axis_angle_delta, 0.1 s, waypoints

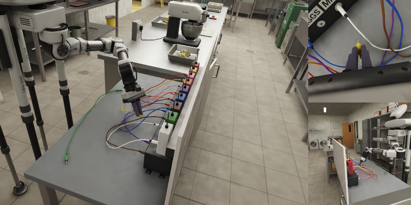R 702 -27 55, 44 -23 -87, -47 -88 -1, 10. Base. Camera 1002 -885 717, -22 81 -55, 95 31 9

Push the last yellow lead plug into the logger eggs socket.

position: 3.5 2.0 0.0; rotation: 0.02 0.00 1.00 14.0; gripper: 0.0
base: 0.0 0.0 0.0
